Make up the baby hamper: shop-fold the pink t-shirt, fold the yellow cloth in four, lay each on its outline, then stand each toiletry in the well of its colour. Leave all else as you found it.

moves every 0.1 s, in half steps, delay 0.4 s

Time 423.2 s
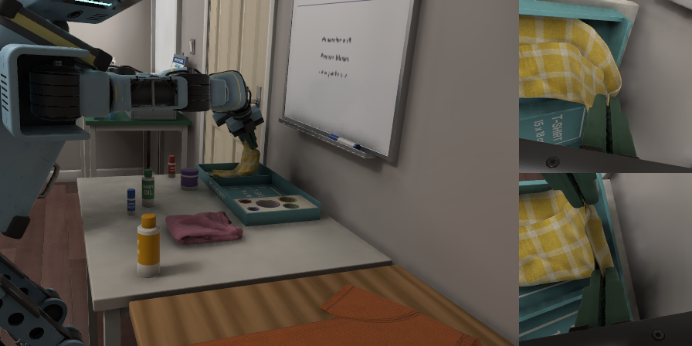C515 R500583643534586538582453534003e458531549 L490584661553584488582453533002e386538649

R497488499 L495488498499500503500
R493480498499500504500 L492480496498500505500
R490472495498500505500 L492472494498500505500
R491464493498500505500e504472494 L490464495499500504500
R489458493 L485460494499500504500
R487458494498500505500 L485458493497498503500
R483458493 L485458493497498503500
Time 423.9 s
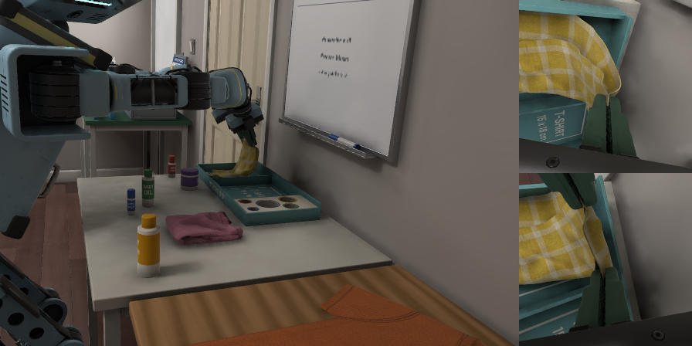C515 R499580642531587537583456534003e458530549 L489581660551585487583456534002e386537650

R483456493498500505500 L483456493498500505500
R482452491496500508500 L480454492498502507500
R477450489496500508500 L475450490496500508500
R473446488496500508500 L473446488496500508500
R470444487496500508500 L470444487496500508500
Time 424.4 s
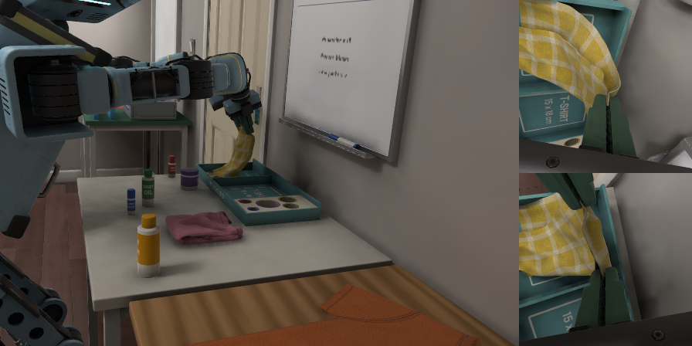C515 R495569641528589536584459535003e460523547 L485570658548587486584459535002e384532652

R470444487496500508500 L470444487497500510500
R472446486496500508500e498466494 L470446487497500510500
R473448488496500508500e492466496 L473448488496502508500
R475450488496500508500e492470496 L475450488496502508500
R474454486496500508500e495474498 L476454487496500508500
